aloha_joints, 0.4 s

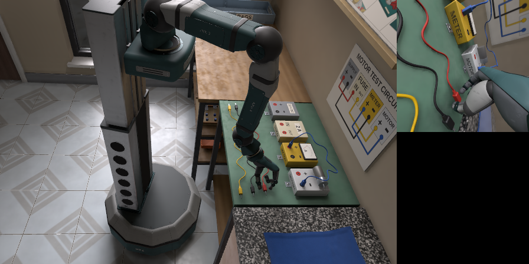R joints 21 81 103 -50 -43, 520 -191 817, 11 -48 -87, 98 21 0, 14, tips 15 26 125, 15 68 125, 6 43 74. Torso joints 860. Base. Camera 303 -863 1762, -7 68 -73, 98 19 8
[0.368, 1.408, 1.803, -0.874, -0.759, 0.15, 0.015, 0.026, 0.125, 0.015, 0.068, 0.125, 0.006, 0.043, 0.074, 0.860, 0.000, 0.000, 0.000]

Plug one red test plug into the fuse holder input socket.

[0.367, 1.411, 1.803, -0.882, -0.759, 0.07, 0.015, 0.032, 0.125, 0.015, 0.063, 0.125, 0.006, 0.043, 0.074, 0.860, 0.000, 0.000, 0.000]
